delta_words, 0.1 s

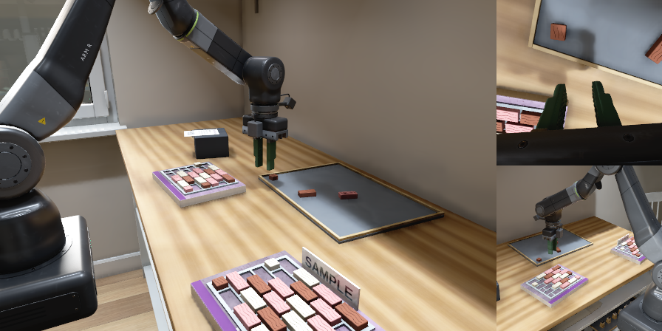R 36 298 881, -1 100 0, 72 0 -70, 28. Base. Camera 370, -1 32 95, 100 2 0

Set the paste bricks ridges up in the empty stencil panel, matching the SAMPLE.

R right 25 near 16 cw 9 B500500500
